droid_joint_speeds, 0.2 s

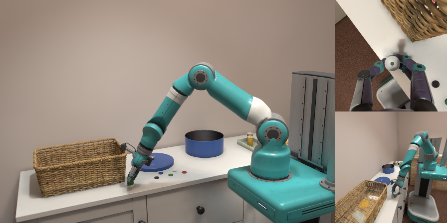R joints 34 45 100 -2 8 88, 486 -290 51, 39 -26 -88, -56 -83 0, 12, tips 0 -13 122, 10 14 123, -10 14 123. Torso joints 553. Camera 770 859 593, -35 -91 -23, -93 37 -3

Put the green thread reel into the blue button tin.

[0.10, -0.53, 0.10, -0.10, 0.49, -0.16, 1.00, 0.000, 0.038, -0.018, 0.000, -0.026, -0.013, 0.000, -0.034, -0.014, 0.000]
